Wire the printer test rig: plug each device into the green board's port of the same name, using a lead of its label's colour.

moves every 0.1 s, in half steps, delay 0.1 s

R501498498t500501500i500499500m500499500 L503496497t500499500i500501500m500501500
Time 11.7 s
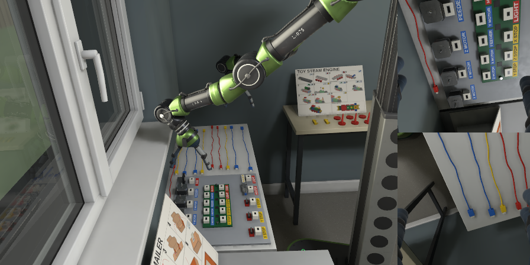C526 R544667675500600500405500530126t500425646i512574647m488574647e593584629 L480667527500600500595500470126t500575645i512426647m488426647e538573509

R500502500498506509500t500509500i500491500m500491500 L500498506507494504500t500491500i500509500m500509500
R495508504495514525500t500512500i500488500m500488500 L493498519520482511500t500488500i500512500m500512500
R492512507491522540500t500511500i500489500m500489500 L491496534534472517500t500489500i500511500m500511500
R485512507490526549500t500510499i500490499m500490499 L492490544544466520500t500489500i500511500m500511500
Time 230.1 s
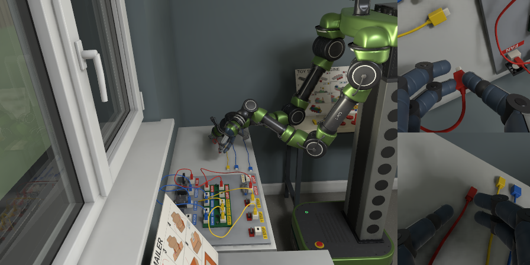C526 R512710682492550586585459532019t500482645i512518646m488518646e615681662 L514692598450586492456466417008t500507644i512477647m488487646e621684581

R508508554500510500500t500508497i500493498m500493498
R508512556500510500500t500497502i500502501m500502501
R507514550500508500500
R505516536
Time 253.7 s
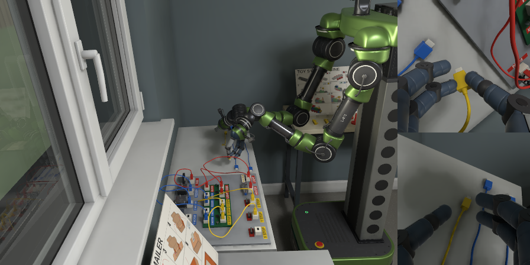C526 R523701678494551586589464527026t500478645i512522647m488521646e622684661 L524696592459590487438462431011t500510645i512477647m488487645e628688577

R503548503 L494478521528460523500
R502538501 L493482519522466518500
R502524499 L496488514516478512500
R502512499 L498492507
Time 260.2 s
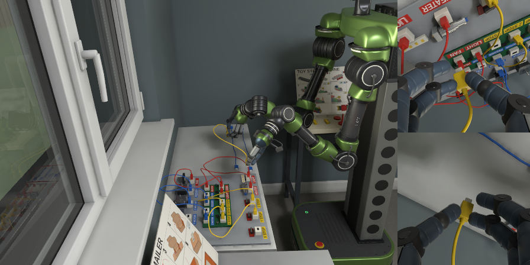C526 R526682621453587514538535414011t500488646i512522647m488511644e620679644 L540679545449586498456472415011t500510645i512477647m488487645e642692563

hold
hold
L503498503
hold
hold
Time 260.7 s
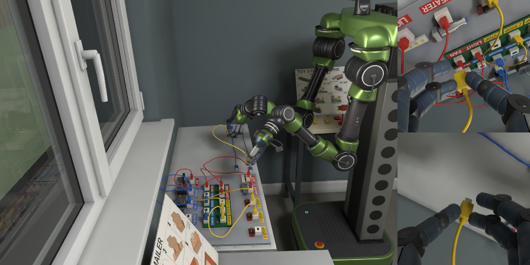C526 R526682621454587514538534414011t500488646i512522647m488511644e620679644 L540679545449586498456472415011t500510645i512477647m488487645e642692563

hold
hold
B500507500
B500519500
L501500498 B500533500
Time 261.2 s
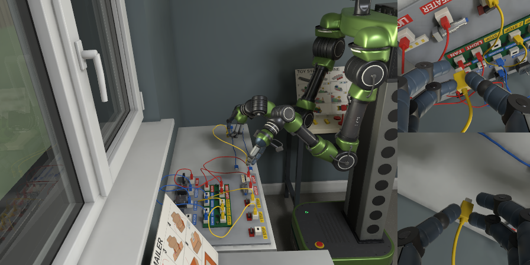C526 R526682621454587514538534414011t500488646i512522647m488511644e620679641 L540679545449586498456471415011t500510645i512477647m488487645e642692560

B500544500
B500554500
B500560500
B500562500
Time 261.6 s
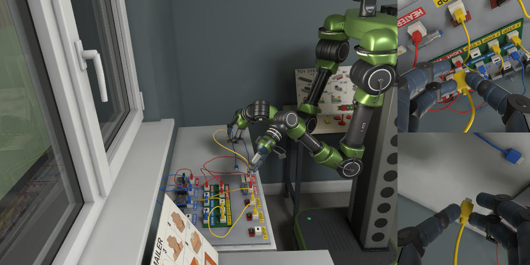C526 R525682600454587514538534414011t500488646i512522647m488511644e619679620 L539679525449586498456472415011t500510645i512477647m488487645e641692539

B500561500
L501498504500502500500 B500557500
B500550500
B500540500
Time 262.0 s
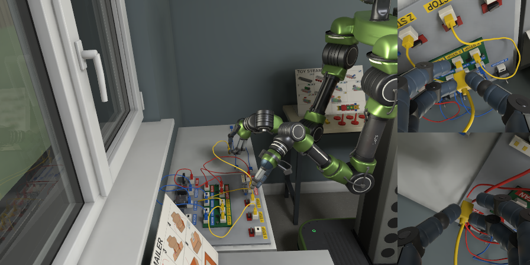C526 R524682575454587515538535414011t500488646i512522647m488511644e618679596 L538680499449586498455472415011t500510645i512477647m488487645e640692515

B499527500
R502498508498500501500 B499513500
hold
hold
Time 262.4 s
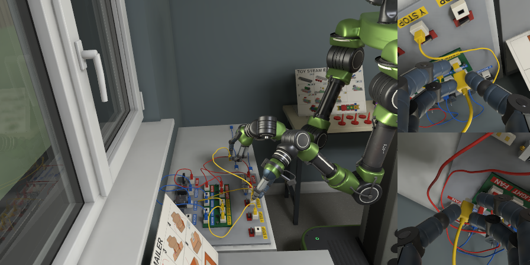C526 R524682565454587515538535414011t500488646i512522647m488511644e619679589 L538680490449586499455472415011t500510645i512477647m488487645e640692508

hold
hold
L503500495
hold
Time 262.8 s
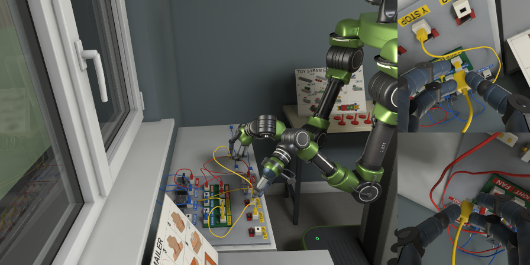C526 R524682566454587514538534414011t500488646i512522647m488511644e618679589 L538679490449586498455472415011t500510645i512477647m488487645e640692508

hold
hold
hold
hold
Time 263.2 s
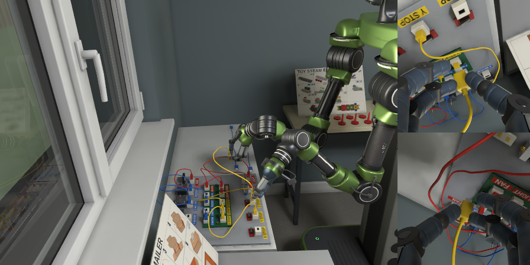C526 R524682566454587514538534414011t500488646i512522647m488511644e618679589 L538679490449586498455472415011t500510645i512477647m488487645e640692508

R502494493498500501500 L506522486
R501490483497502503500 L510548472499500498500
R502486472 L516578456
R503484468495504506500 L516590449
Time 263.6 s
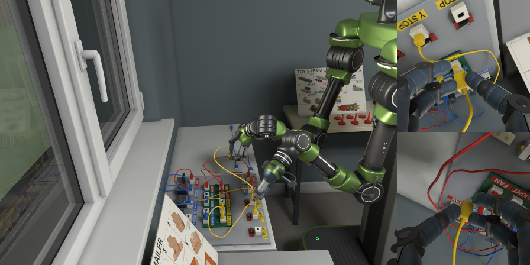C526 R524681565453587513538534414011t500488646i512522647m488511644e618678588 L539684488450586498455472415011t500510645i512477647m488487645e645692507

R502484466495504506500 L515590458
R503486468495504506500 L512582476500502500500
R502488470497504503500 L508566491
R503490476 L504552499
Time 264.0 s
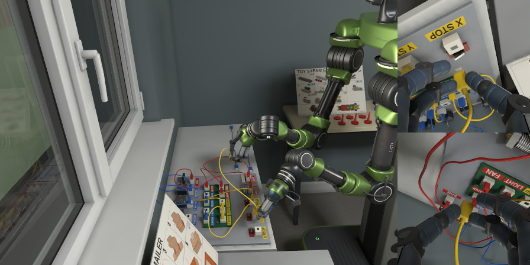C526 R524679558451586513535533412011t500488646i512522647m488511644e617677585 L541700481450587499454473416011t500510645i512477647m488487645e654693508

R502492485498502501500 L502530501500500500500
L502516501
R501498498498500501500
hold
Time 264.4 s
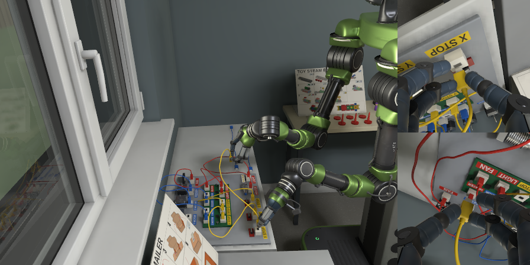C526 R524678556451586512534532412011t500488646i512522647m488511644e616676583 L541704481450587499454473416011t500510645i512477647m488487645e656693508

R502498501
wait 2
L501500502501498504500
L501502502502498508500
hold
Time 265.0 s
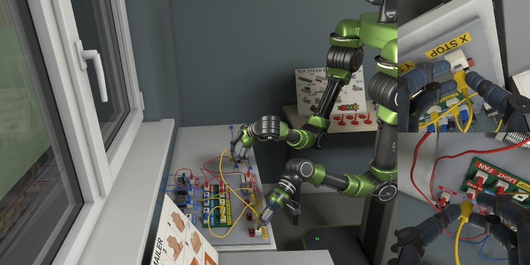C526 R524678556451586512534532411011t500488646i512522647m488511644e616676583 L541704481450586499454473415011t500510645i512477647m488487645e657693508

L502502501499498504500
L502504501
L502506501
L501508502
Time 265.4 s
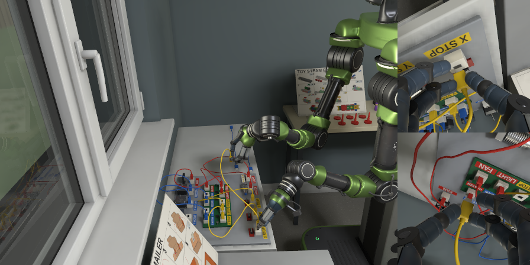C526 R524678556451586512534532411011t500488646i512522647m488511644e616676583 L541705481448585499456472415011t500510645i512477647m488487645e658693509

L501510502
L502512501
L502516501
L502518501
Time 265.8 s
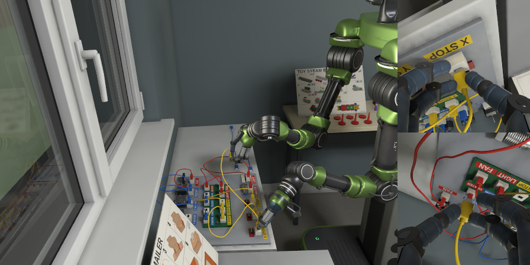C526 R525678556451586512534532411011t500488646i512522647m488511644e616676583 L541706481447585499456471415011t500510645i512477647m488487645e659692509

L502524499
L502526499
L502528499
L500522500
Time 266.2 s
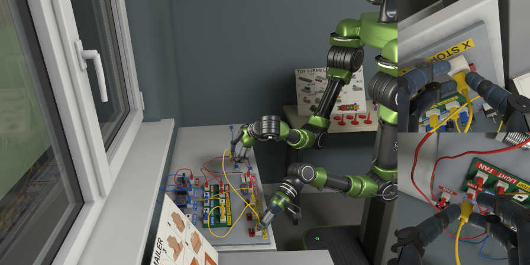C526 R525678556451586512534532411011t500488646i512522647m488511644e616676583 L541708481447585499456471415011t500510645i512477647m488487644e659692509

hold
L502514499
L502506499
L502504499
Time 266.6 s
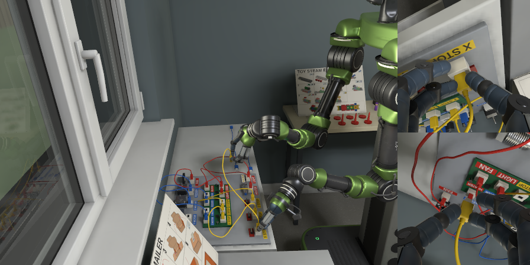C526 R525678556451586512534532411011t500488646i512522647m488511644e616676583 L541708481447585499456471415011t500510645i512477647m488487644e659692509

hold
hold
hold
hold
L502502501t500490496m500514495
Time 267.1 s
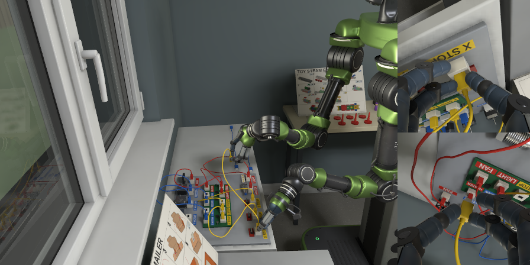C526 R524678556451586512534532411011t500488646i512522647m488511644e616676583 L541708481447585499456471415011t500510645i512477647m488487644e659692509

R499500496 L502496501t500499500m500502500
R487504470501502502500 L506488500t500501500i500498500m500499500
R473510439499504502500 L511478501t500501500i500499500m500498500
R458522402497504505500 L518460499i500501500
R449538379 L527444498t500500499i500504500
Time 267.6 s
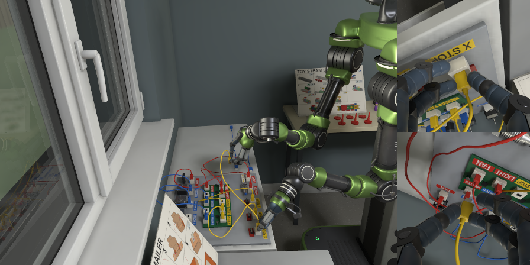C526 R521680548450586513532532411011t500488646i512522647m488511644e613672578 L542705481448585498456472415015t500513646i512476647m488485645e659692509

R448558374495498504500 L539424499501500498500t500501499i500506500
R453572385495494504500 L552414499501500496500t500506500m500500501
R470584419495492504500 L562424498503504489500m500499501
R484588455 L570450496502506480500i500502500m500499502
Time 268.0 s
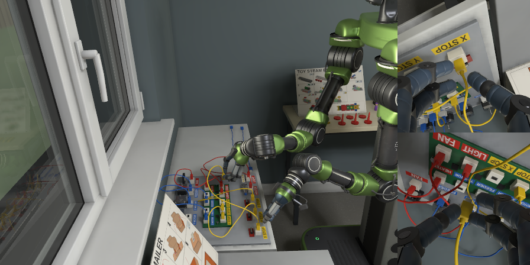C526 R512691529448585511533531411011t500488646i512522647m488511644e608661568 L549693480450586499455473415016t500516645i512482647m488485645e659692509

R497580482 L567484493501508477500m500498501
R501564496 L556506492501508475500
R502540501 L538514493
hold
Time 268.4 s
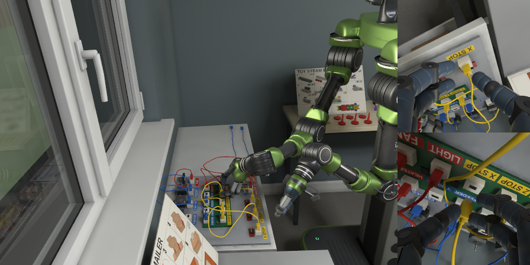C526 R512702526447585509534531411011t500488646i512522647m488511644e608660567 L559692479461592502449480417018t500518646i512483647m488483646e660692509

R502506501498500501500
hold
hold
hold
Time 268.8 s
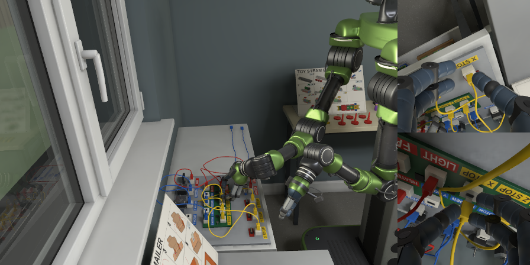C526 R512703526447585509534530411011t500488646i512522647m488511644e608660568 L560693479462593502448481417019t500518646i512483647m488483646e660692510

hold
hold
R503500503
R503502503499500498500
R503506503
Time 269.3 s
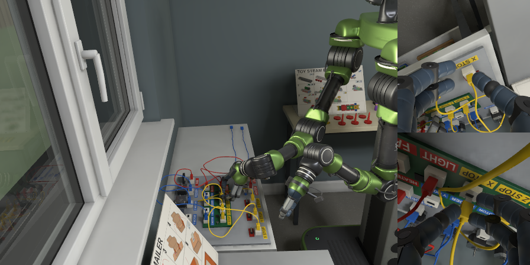C526 R512704526448585508534530411011t500488646i512522647m488511644e608661568 L560693479462593502448481417019t500518646i512483647m488483646e660692510

R501508504
R501508502
R501510502
R502512501
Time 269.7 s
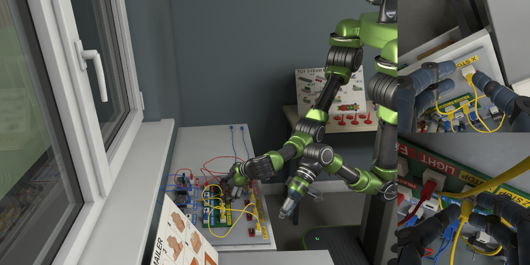C526 R512705526448585508534530411011t500488646i512522647m488511644e607660568 L560693479462593502448481417019t500518646i512483647m488483646e660692510

R503516503
R503520503
R504524505
R504528505
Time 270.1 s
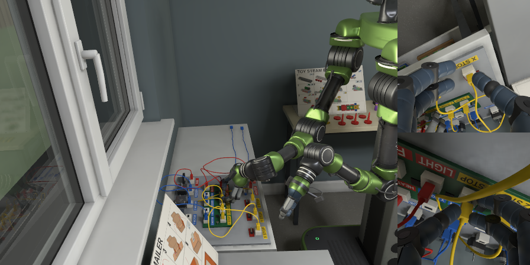C526 R512706526447585508534530411011t500488646i512522647m488511644e608660568 L560693479462592502448481417019t500518646i512483647m488483646e660692510

R504530505
hold
hold
R502512506
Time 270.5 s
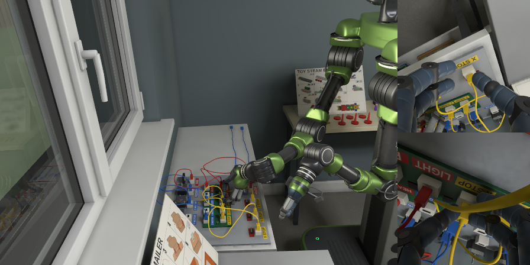C526 R512707526447584508534530411011t500488646i512522647m488511643e608660568 L560693479462592502448481417019t500518646i512483647m488483646e660692510

R502506506
R502504506
hold
hold
hold
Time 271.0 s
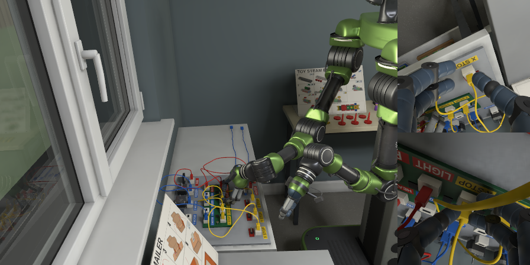C526 R512707526448585508534529411011t500488646i512522647m488511644e608661568 L560693479462592502448481417019t500518646i512483647m488483646e660692510

hold
R503502503t500510496m500487495 Lt500506500i500494500m500494500
R503498503t500501500m500499500
R507486502t500499500i500502500m500501500 Li500495500
R513474500t500497500i500503500m500502500
R523452499t500496500i500505500m500503500
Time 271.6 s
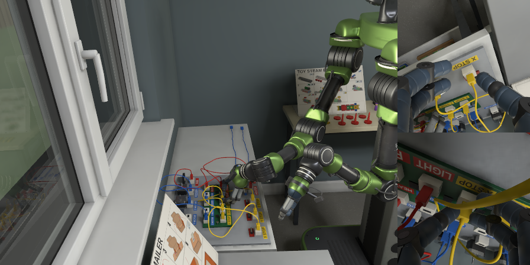C526 R512707526448585508534529411015t500486646i512523647m488514645e608661568 L560693479462593502448481417029t500524646i512477647m488477646e660692510

R533430498t500490499i500506500m500506500
R546404499i500503500m500507502 L503496503
R555386509i500499500m500506502 L499494504498504499500
R551384543500500492500t500497500i500495500m500504502 L490480516488510495500
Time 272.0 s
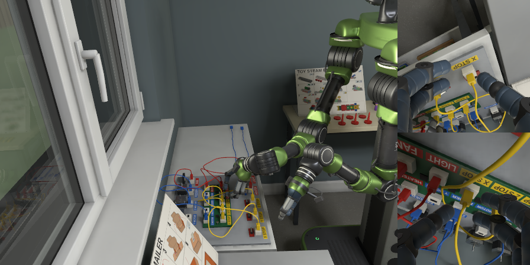C526 R518695526448585508534529411029t500478645i512528647m488519645e612664569 L560693479462593502448481417030t500524646i512477647m488477646e660692510

R539396582497500484500 L479464527479520492500
R524424622496498478500m500502500 L468450545469528486500
R515446648494496475500 L460444562463536480500
R513462661494492475500m500501500 L455448578461540474500
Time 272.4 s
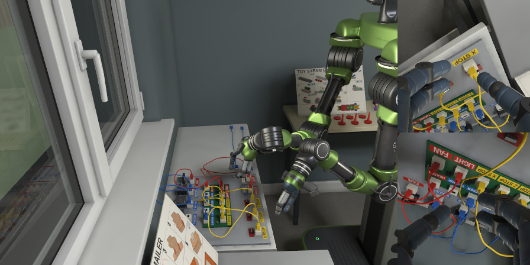C526 R524679539455589506537525411030t500476645i512524647m488522646e612669576 L556687483467594495438474426030t500524646i512477647m488477646e651693508

R516466664495490476500 L454456591460542472500
R522466663496486480500 L456468603459542468500
R529462660497482482500 L460478610459542468500
R534458657502476485500 L465486619461540466500
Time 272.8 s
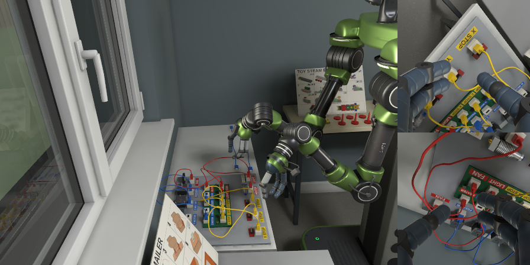C526 R526674565467594500546516413030t500476645i512523647m488523646e611675589 L549681497480596479419471449030t500524646i512477647m488477646e635691511

R538456656505472488500 L469492626461538466500
R542454652508468493500 L473498631461538466500
R543452652512466498500 L478502634461538466500
R545456651515464502500 L487506638461538466500
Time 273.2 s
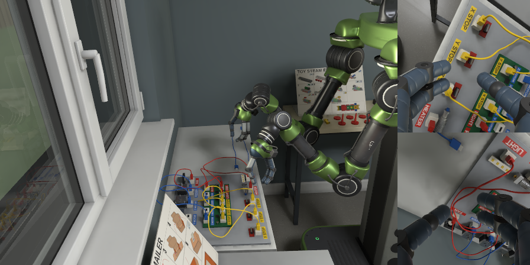C526 R533666593473596498562515423030t500476645i512523647m488523646e612679601 L543680520492590457404482478030t500524646i512477647m488477646e625688520

R545462651518462505500 L493506638459536468500
R543468644519462509500 L500508640458536471500
R542474632520466513500 L504508639458536473500
R538480606519472513500 L510506637459536475500
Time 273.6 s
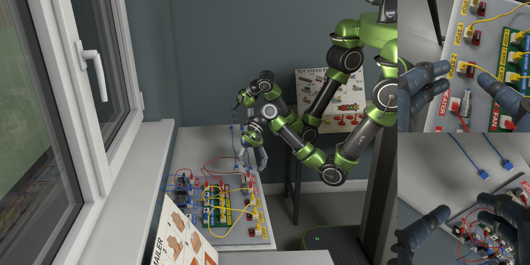C526 R539661614470596500575523438030t500476645i512523647m488523646e617683612 L542681539497580440400495498030t500524646i512477647m488477646e620683533

R532486580514480512500 L514504630462536478500
R520490546509488508500 L515502612465532481500
R511494522 L513502592473528485500
L509502558483518491500
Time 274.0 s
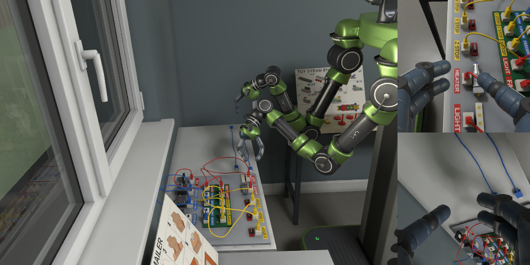C526 R543658628464593504579532449030t500476645i512523647m488523646e622686617 L544681560493565425402509517030t500524646i512477647m488477646e620679543

L506500527
hold
hold
hold
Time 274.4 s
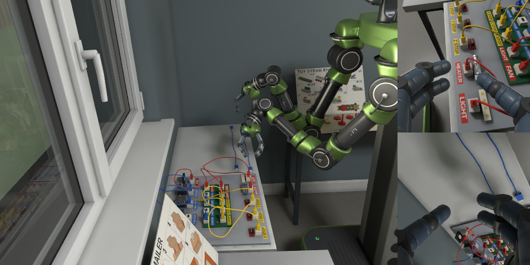C526 R543658628464593504580533449030t500476645i512523647m488523646e622686617 L544681565490561422403513522030t500524646i512477647m488477646e620678545

hold
hold
hold
R501500496 L501500496
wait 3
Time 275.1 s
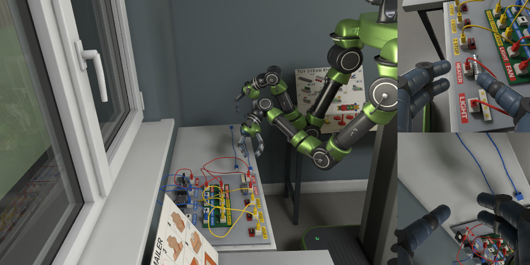C526 R543659628464593504580533449030t500476645i512523647m488523646e622686617 L544682565490562422403513522030t500524646i512477647m488477646e620678545

L501498498
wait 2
B503498500
B512490500
B524480501
B533472501
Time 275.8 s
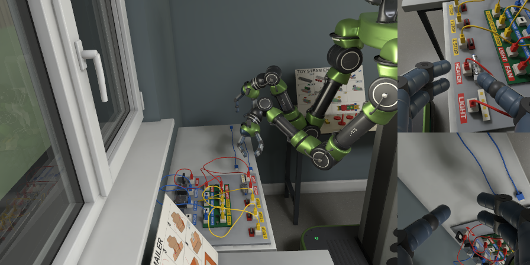C526 R540658630464593504579533449030t500476645i512523647m488523646e618686621 L541681568490562422403512522030t500524646i512477647m488477646e615678549

B536470501
B531474500
B520484500
hold
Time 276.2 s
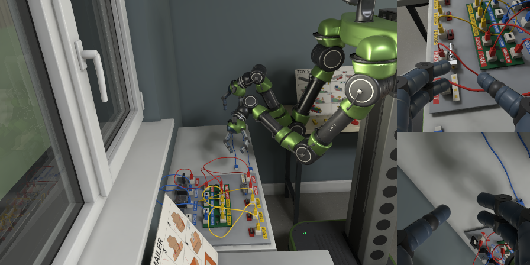C526 R525660644465594503580532449030t500476645i512523647m488523646e605686632 L526682581491561421403514522030t500524646i512477647m488477646e603678560

hold
hold
R500500500
hold
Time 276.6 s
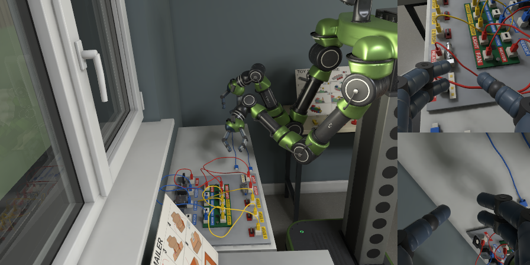C526 R527658641464593504580533449030t500476645i512523647m488523646e606686632 L528681579490562422403513522030t500524646i512477647m488477646e603678560

hold
hold
hold
hold
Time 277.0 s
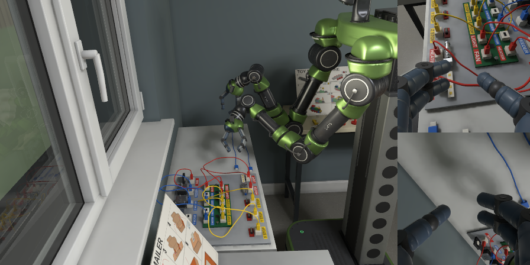C526 R527659642464593504580533449030t500476645i512523647m488523646e605686632 L528681579491562422403513522030t500524646i512477647m488477646e603678560

hold
hold
R507498523510496497500 L499500511498502499500
R512498548521492494500 L499502525496504499500
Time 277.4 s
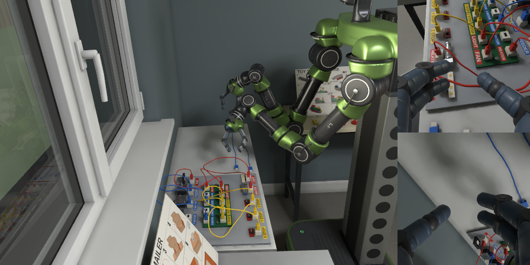C526 R527659643464593505580533450030t500476645i512523647m488523646e605686632 L527682580491561422403513522030t500524646i512477647m488477646e603678560

R518498580536488489500 L500522548490508495500
R520500602545486484500 L503546566485512492500
R520504609552482480500 L506564584481516487500
R517510606553480476500 L510568597480518483500
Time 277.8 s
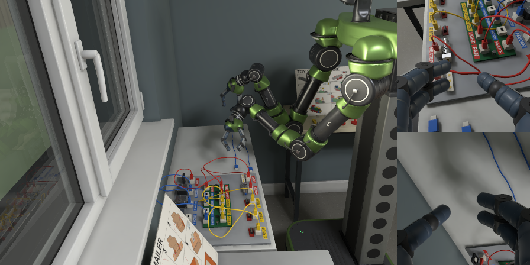C526 R529659656469593520585536461030t500476645i512523647m488523646e607686636 L527686587489557418405518525030t500524646i512477647m488477646e603675565

R515520592554478471500 L514568602484518480500
R512528576551478468500 L516568595488516481500
R510538553548476467500 L512572569493510485500
R509542537542476466500 L510574541499506490500
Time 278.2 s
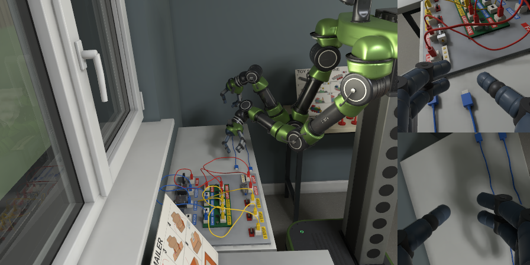C526 R532663673482587546595528485030t500476645i512523647m488523646e611688637 L529699605487549414411532532030t500524646i512477647m488477646e601668576

R506542519535478471500 L507568517
R505536509526482475500 L505556503
R503524503516488485500 L502536499
hold
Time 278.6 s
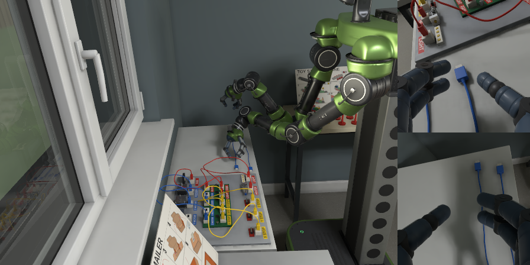C526 R532669676489580559599514500030t500476645i512523647m488523646e616689636 L530709607487550414412534533030t500524646i512477647m488477646e600666578

hold
hold
hold
L504502484t500497499i500502499m500501500
L505506469500502500500t500489496i500509497m500508498
